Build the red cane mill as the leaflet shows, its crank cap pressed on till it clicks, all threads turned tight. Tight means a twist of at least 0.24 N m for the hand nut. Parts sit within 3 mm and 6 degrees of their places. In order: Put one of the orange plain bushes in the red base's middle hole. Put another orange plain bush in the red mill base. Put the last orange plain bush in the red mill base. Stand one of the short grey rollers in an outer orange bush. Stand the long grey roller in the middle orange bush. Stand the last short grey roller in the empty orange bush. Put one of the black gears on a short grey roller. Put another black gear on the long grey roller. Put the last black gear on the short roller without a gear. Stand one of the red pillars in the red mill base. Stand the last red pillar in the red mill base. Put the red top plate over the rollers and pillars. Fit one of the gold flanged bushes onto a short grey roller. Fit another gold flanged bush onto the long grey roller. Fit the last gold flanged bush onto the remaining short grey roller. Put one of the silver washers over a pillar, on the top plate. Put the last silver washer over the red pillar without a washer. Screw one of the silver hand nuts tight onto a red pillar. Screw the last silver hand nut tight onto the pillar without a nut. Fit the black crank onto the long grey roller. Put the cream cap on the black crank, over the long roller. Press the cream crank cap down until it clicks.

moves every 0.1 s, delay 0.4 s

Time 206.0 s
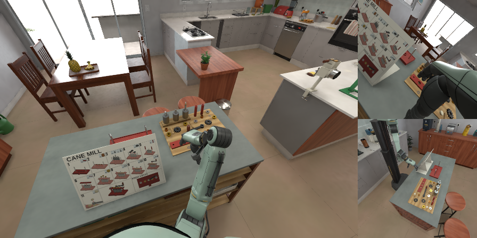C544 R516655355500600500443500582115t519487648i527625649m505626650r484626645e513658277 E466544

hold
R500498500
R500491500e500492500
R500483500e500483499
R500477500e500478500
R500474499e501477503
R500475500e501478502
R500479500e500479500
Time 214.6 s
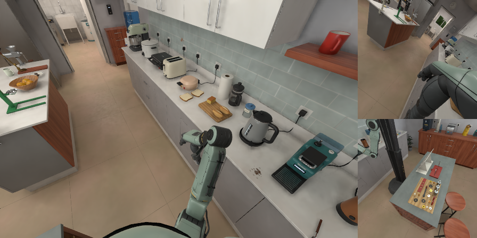C544 R516655355500600500443500582115t519487648i527625649m505626650r484626645e512658277 E466544

B505500537
R499500500 B505500541
B505500545
B506500549
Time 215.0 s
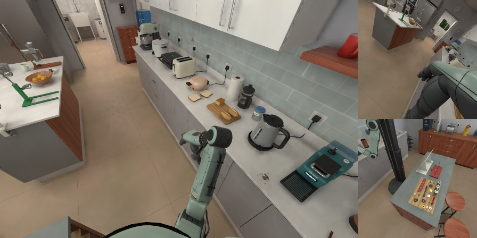C544 R516655355500600500443500582115t519487648i527625649m505626650r484626645e512658277 E466544

B507500553
B507500556
R499500500 B507501559
B508501562
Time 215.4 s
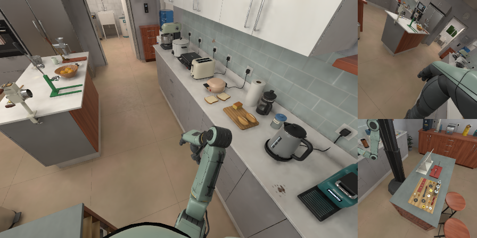C544 R516655355500600500443500582115t519487648i527625649m505626650r484626645e512658277 E466544

B508501563
B508501565
B508501567
B508501567
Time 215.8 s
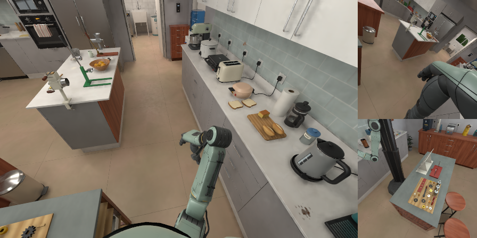C544 R516655355500600500443500582115t519487648i527625649m505626650r484626645e513658277 E466544

B509501568
B509501568
R499500500 B508501568
B508501568
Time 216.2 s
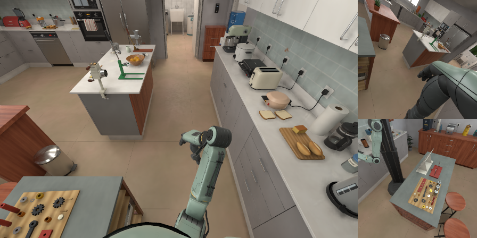C544 R516655355500600500443500582115t519487648i527625649m505626650r484626645e511658277 E466544

B508501567
B508501565
B508501563
B508501562
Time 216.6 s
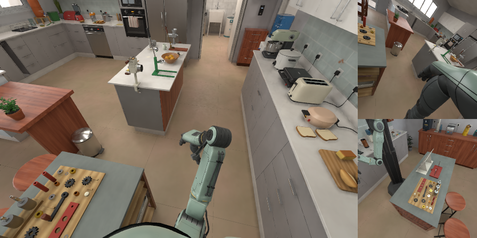C544 R516656355500600500443500582115t519487648i527625649m505626650r484626645e511658277 E466544

B507501560
B507501557
B507501553
B506501550
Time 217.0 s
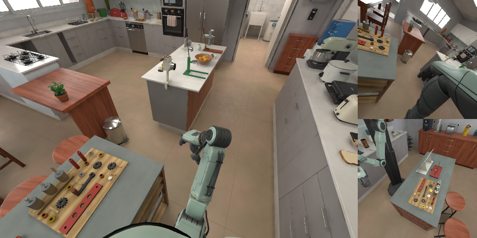C544 R516655355500600500443500582115t519487648i527625649m505626650r484626645e511658277 E466544

B505501547
B505501543
R501499499 B505501538
B504501533
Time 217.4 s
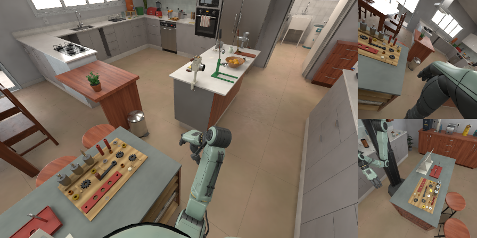C544 R516655355500600500443500582115t519487648i527625649m505626650r484626645e512658277 E466544

B503501529
R501500500 B503501525
B502500520
B501500514
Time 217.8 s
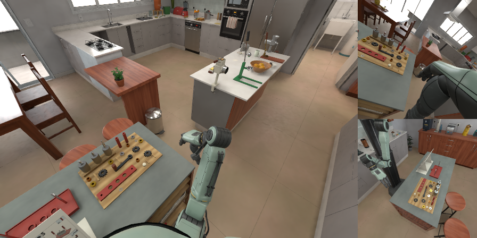C544 R516655355500600500443500582115t519487648i527625649m505626650r484626645e512658277 E466544

R501500500 B501500509
B501500505
hold
hold
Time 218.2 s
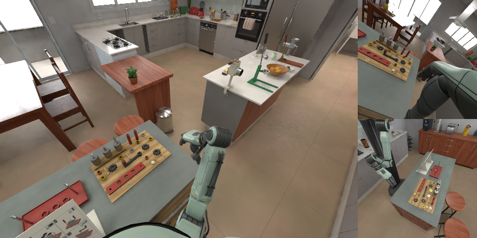C544 R516655355500600500443500582115t519487648i527625649m505626650r484626645e513658277 E466544

hold
E505501
E526507
E557515
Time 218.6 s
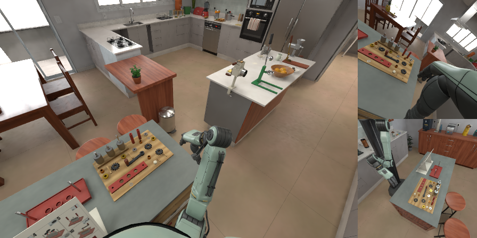C544 R516655355500600500443500582115t519487648i527625649m505626650r484626645e513658277 E466544

E590524
E614530
E622532
E613530
E587523
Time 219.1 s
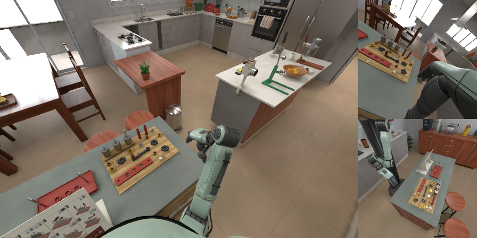C546 R534655353500600500455500589115t519487648i527625649m505626650r484626645e520657276 E474546

E552514
hold
hold
hold
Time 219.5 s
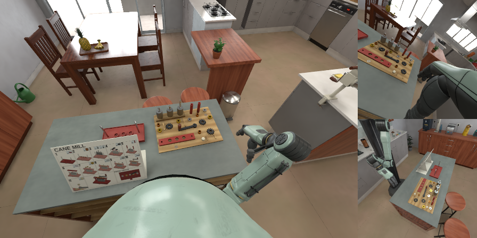C554 R590652325500600500504500600115t519487648i527625649m505626650r484626645e540654264 E504554

hold
hold
hold
hold
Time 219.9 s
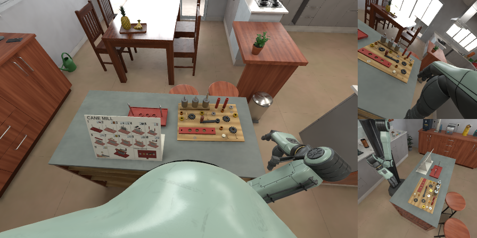C556 R601651314500600500517500599115t519487648i527625649m505626650r484626645e544654260 E511556

Ri501500500r500497500
Ri502500500m501500500r500471500
Ri503500500m502500500r501436480
Rm503500500r502433450
Rr503459443
Rr502487462
hold
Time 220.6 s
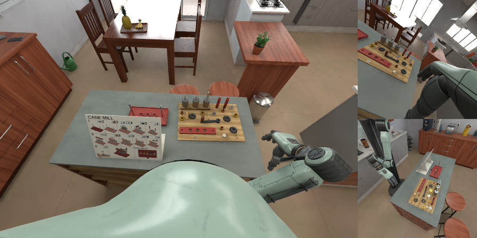C556 R601651313500600500517500599115t519487648i529625649m506626650r484589642e544654260 E511556

Rr500500493
R500500501t500502501i500496501m500498500r500501495
R498500505t500505501i500492501m500494500
R496502512t500508501i500490500m500491500
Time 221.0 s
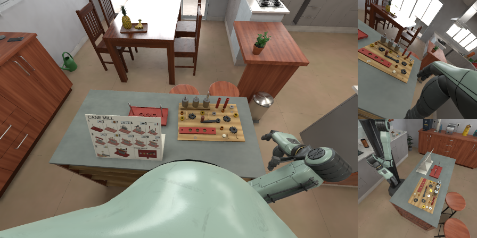C556 R601651313500600500517500599115t519487647i530625649m508626650r487547585e544654260 E511556

R493510523499502500500t500510501i500490500m500490500
R490518533499503500500t500509501i500490500m500490500
R487525539499504500500t500506500i500490500m500490500
R486529542499505500500t500504498i500490500m500490500
